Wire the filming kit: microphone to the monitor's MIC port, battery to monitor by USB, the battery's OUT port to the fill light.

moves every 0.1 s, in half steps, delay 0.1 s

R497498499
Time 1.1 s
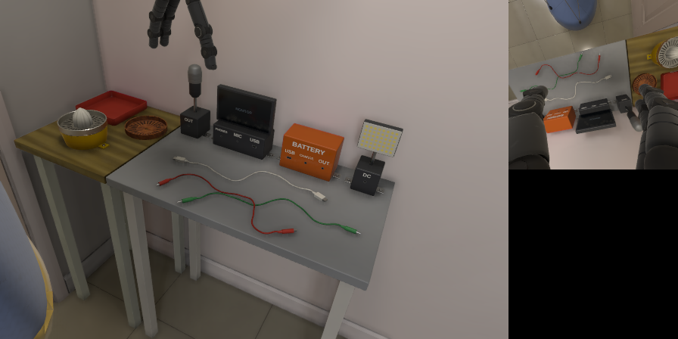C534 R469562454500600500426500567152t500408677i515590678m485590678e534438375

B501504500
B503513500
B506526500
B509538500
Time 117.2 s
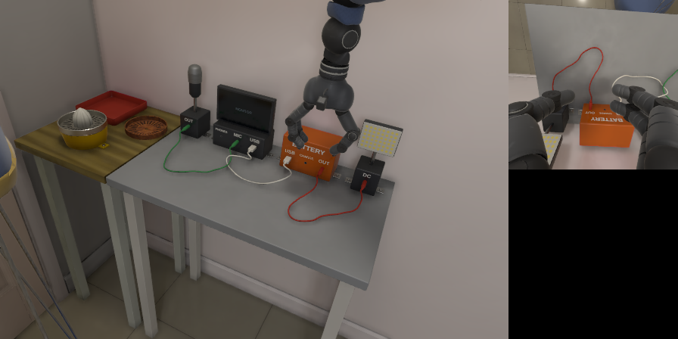C534 R551610440500600500410500543059t500458667i515540669m485540669e571485341

hold
hold
hold
hold
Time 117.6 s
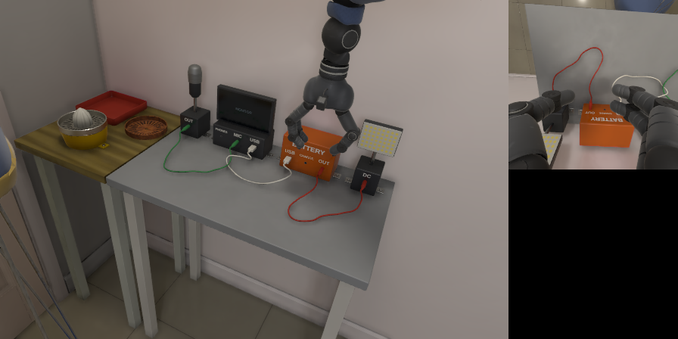C534 R551610440500600500410500543059t500458667i515540669m485540669e571485341

done
